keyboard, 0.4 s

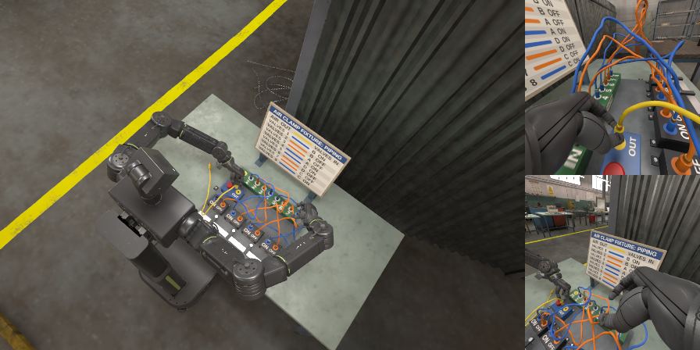R 247 1217 416, -53 82 23, 39 0 92, 14, tips 13 21 105, 13 58 105, 6 36 62, -8 33 56, -18 33 50. L 25 1545 650, -4 81 -59, -100 1 8, 2, tips 13 -28 104, 14 -48 105, 6 -38 52, -8 -36 47, -18 -35 43. Base. Camera 1652, 9 90 42, 100 -10 0

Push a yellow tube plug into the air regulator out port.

L> d4 f4 s2 l1 x2
